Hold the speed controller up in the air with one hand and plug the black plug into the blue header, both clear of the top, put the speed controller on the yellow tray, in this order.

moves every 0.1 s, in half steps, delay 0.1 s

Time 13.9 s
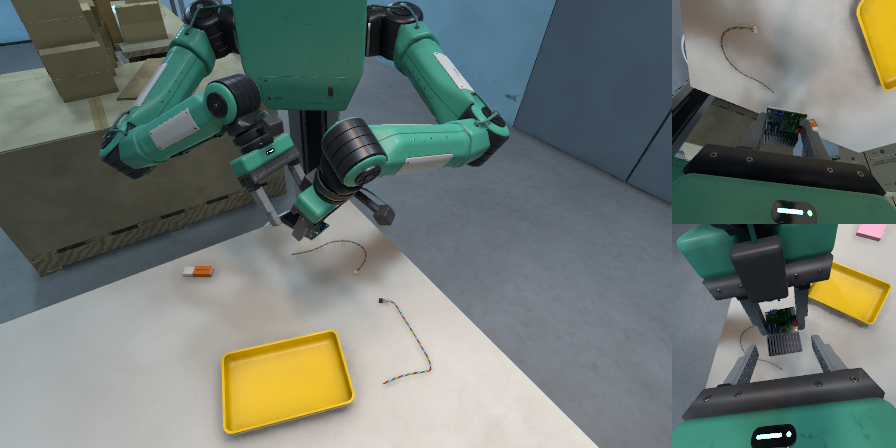C542 R479613379544583467439500421079e381610432 L484616374465589528438500421050e569594419

R505510497
hold
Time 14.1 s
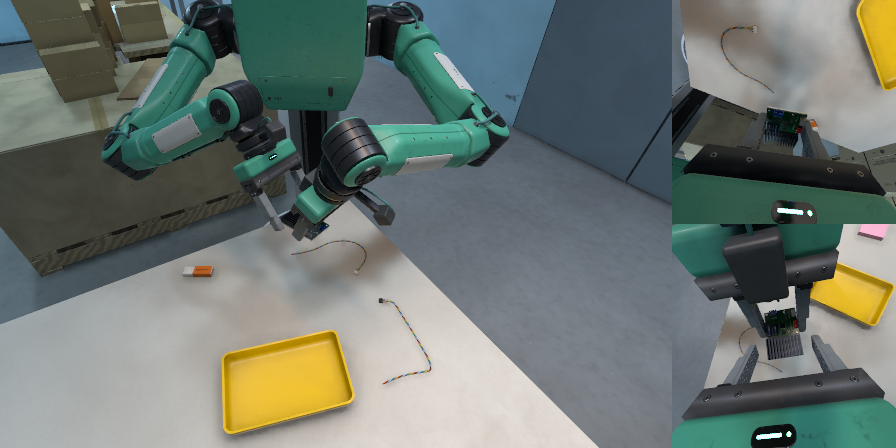C542 R480615379544583466439500421079e381611432 L484616374465589528438500421050e569594419

hold
R499498503500500500460
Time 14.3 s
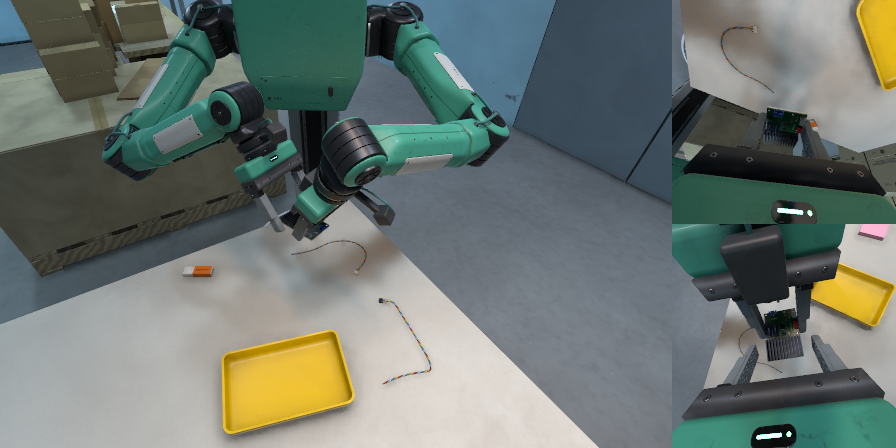C542 R480615378544583466439500421079e382612432 L484616374465589528438500421050e569594419

R499498503500500500460
R499498503500500500460
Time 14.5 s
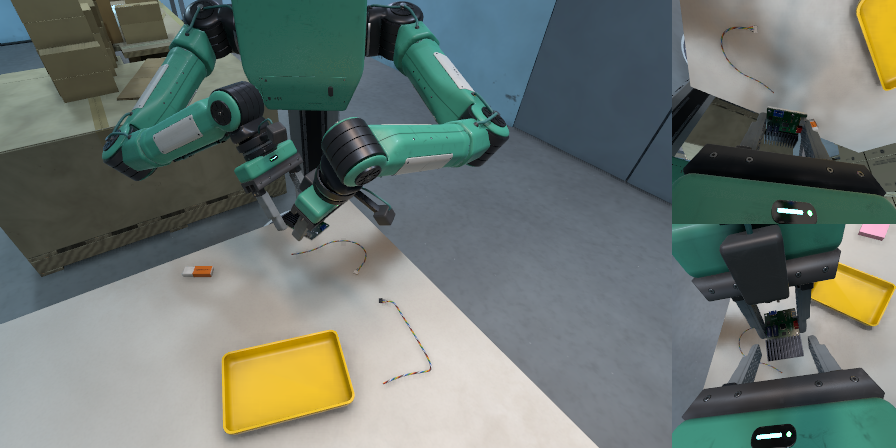C542 R480615378544583466439500421059e382612432 L484616374465589528438500421050e569594419

R499498503500500500460
R499498503500500500490
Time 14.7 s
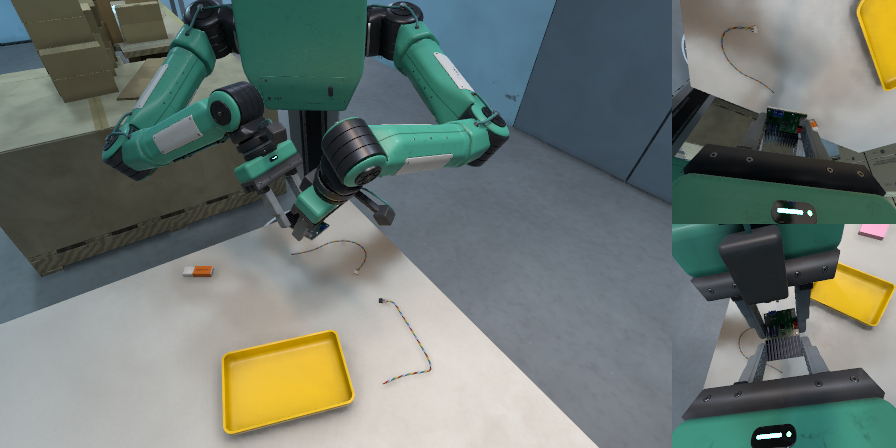C542 R480615378544583466439500421050e382612432 L484616374465589528438500422050e569594419

R499498503500500500490
R499498503500500500490
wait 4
L498498501500500500530
hold
hold
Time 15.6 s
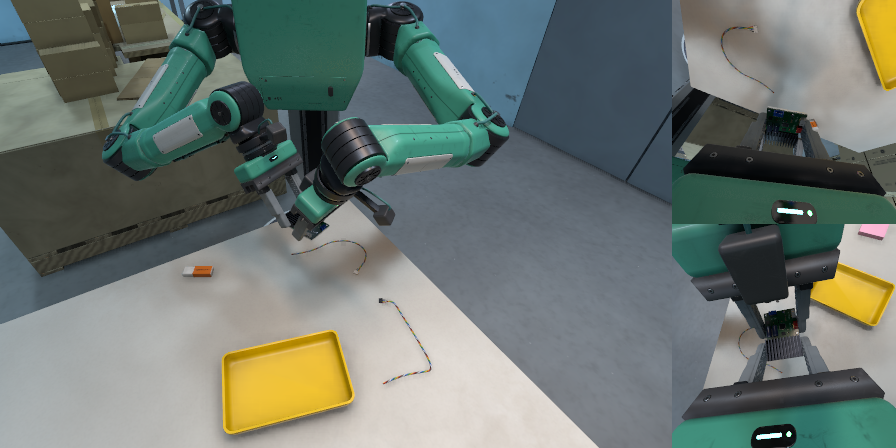C542 R480615378544583466439500421050e381611432 L484616374465589528438500422051e569594419

hold
hold
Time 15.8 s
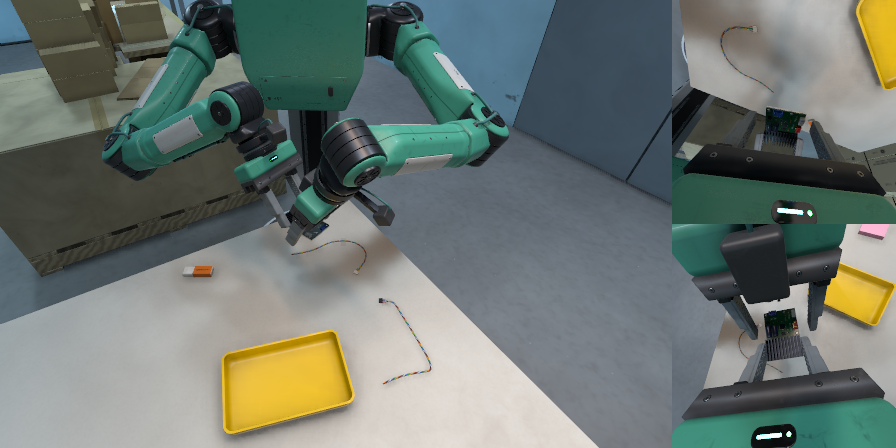C542 R480615378544583467439500421050e382612432 L484616373465589528438500422080e568594419

hold
L508494497
L520486487
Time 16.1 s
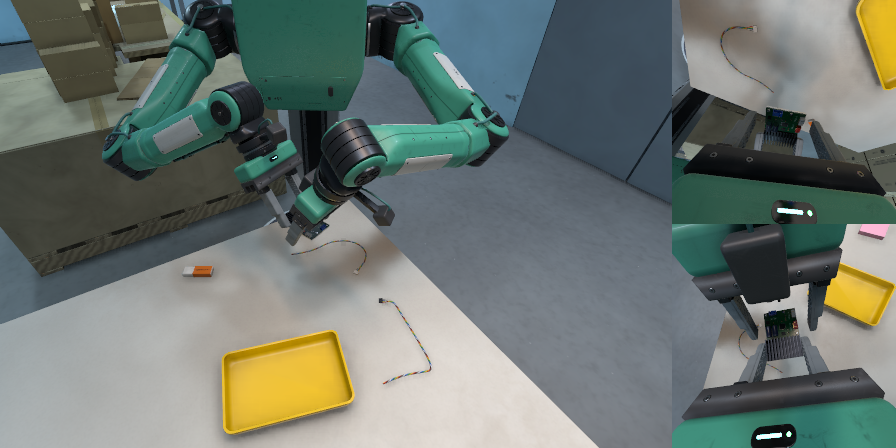C542 R480615378544583467439500421050e382612432 L484616373465589528438500422080e568594419

L541480475499498498500
L563482465499492494500e526462500
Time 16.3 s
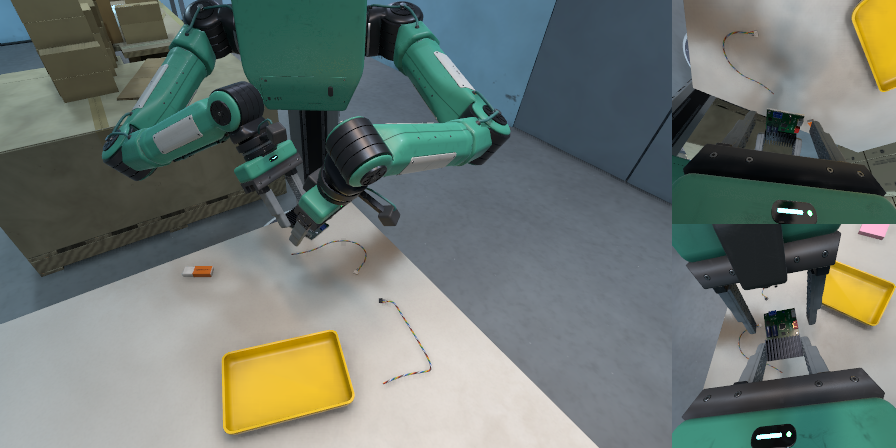C542 R480615378544583466439500421050e382612432 L487615371465589528438500422080e569593419

L577492464497486488500e535458504
L582506470496478479500
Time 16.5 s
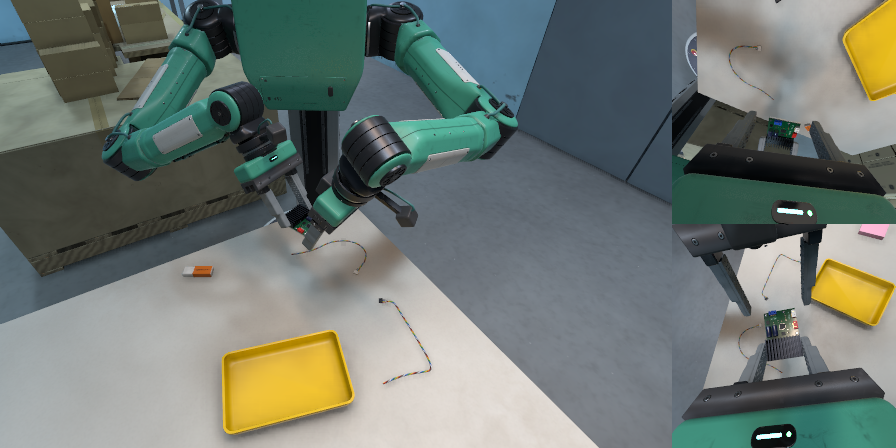C542 R480615378544583467439500421050e382612432 L494613367466590526441502419080e572589419

L575526481495472477460
L572540488494470475460
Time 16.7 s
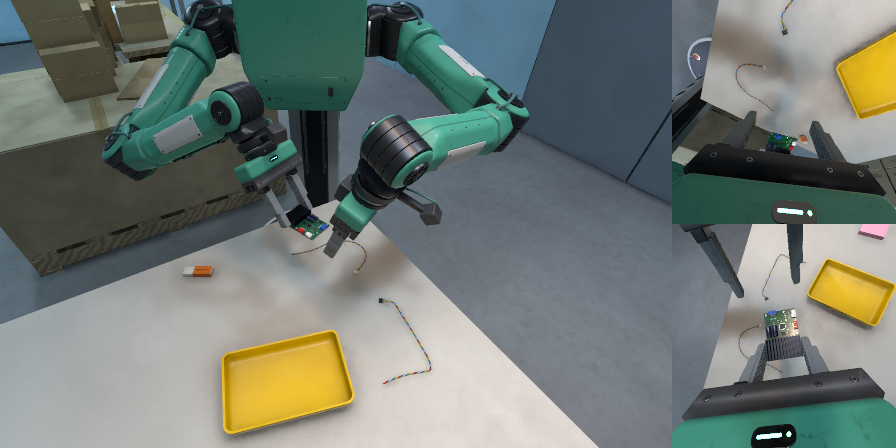C542 R480615378544583466439500421050e382612432 L502615364471593523448505415078e576586420

L570548491494468475465
L564552493492468476500
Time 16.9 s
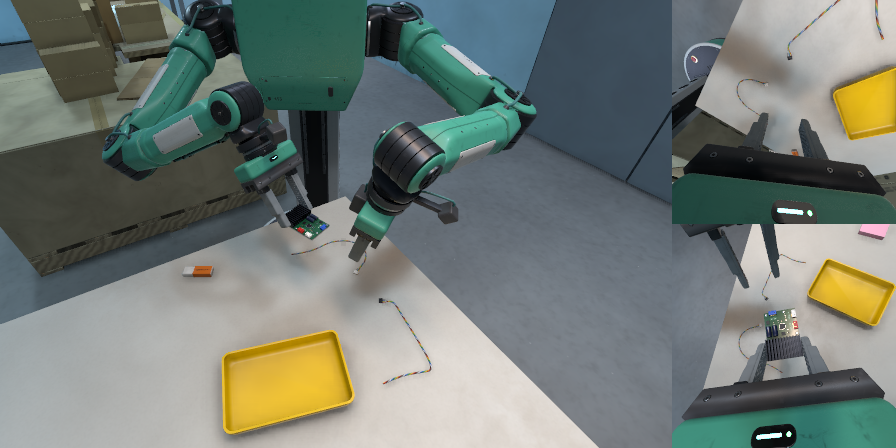C542 R480615378544583466439500421050e382612432 L510619363477596518459507409039e580586422

L556556495491470478500
L550564497491470478500
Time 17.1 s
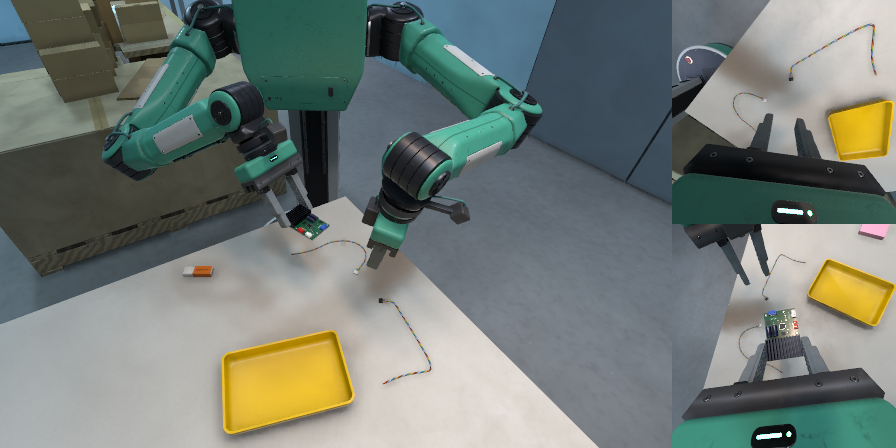C542 R480615378544583466439500421050e382612432 L516625362483598512470507405033e584587424

L538568497489470479500
L527570497488470481500
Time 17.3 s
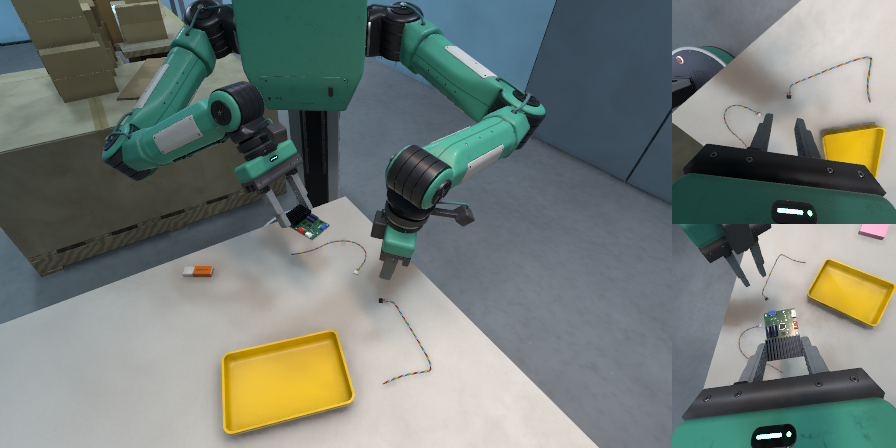C542 R480615378544583466439500421050e382612432 L522632361490599508481506402033e587588426

L513560499489474483500
L506544499493482488500
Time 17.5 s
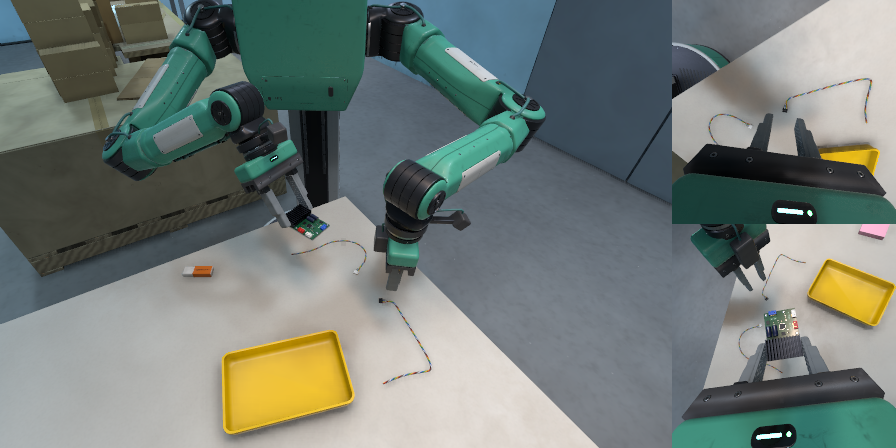C542 R480615378544583467439500421050e382612432 L524640361496600503492503400033e589591428

L500524500496490493500
hold
